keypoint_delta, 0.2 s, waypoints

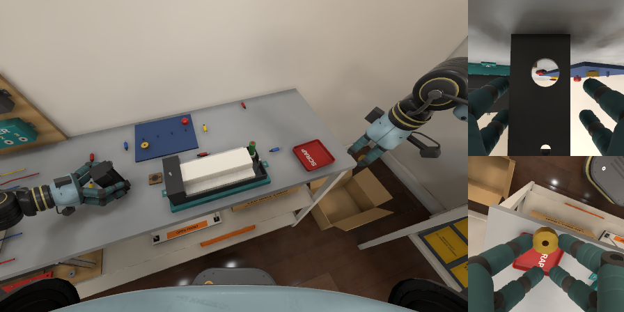R 328 408 292, -7 99 9, -77 0 -63, 21, tips 19 -19 131, 19 18 131, -19 11 129, -19 -10 129. L -353 501 267, 70 43 58, -64 0 77, 72, tips 19 44 131, 19 -44 131, -19 -44 131, -19 44 131. Base. Head 0 55. Camera 1360, 0 82 57, 100 0 0

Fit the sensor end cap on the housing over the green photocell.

R500500500488500490512500510t500505498i500493498m500500500r500499500 L500500500505500495495500506t500494500i500505500m500506500r500494500 B500500500
